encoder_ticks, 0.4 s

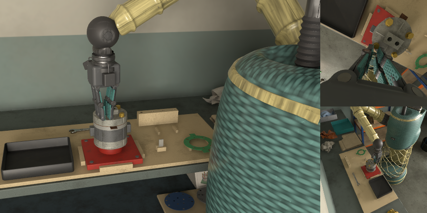R joints 133 19 55 114 124 61 89, 605 43 187, 0 1 -100, -27 -96 -1, 12. Torso joints 552. Base. Camera -247 658 642, 66 -65 -38, -69 -72 3
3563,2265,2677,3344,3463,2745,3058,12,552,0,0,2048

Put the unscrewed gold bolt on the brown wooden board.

3537,2290,2709,3347,3436,2779,2870,7,552,0,0,2048
